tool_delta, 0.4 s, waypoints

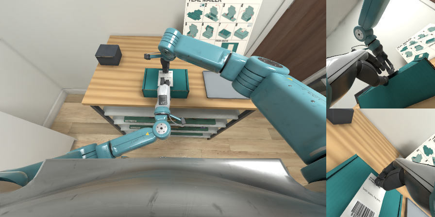R 10 444 465, -1 100 -10, 2 10 100, 0, tips 12 45 123, 21 46 123, 3 48 123. L 15 434 354, 7 51 86, 10 85 -51, 18, tips 15 -29 125, 21 -62 125, 4 -62 125. Base. Head 0 62. Camera 527, 0 88 47, 100 0 0

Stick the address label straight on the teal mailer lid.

R497501510501499500500t507527486i498484491m502493496 L466491495499507508501t499501500i500500500m500499500 B500500500
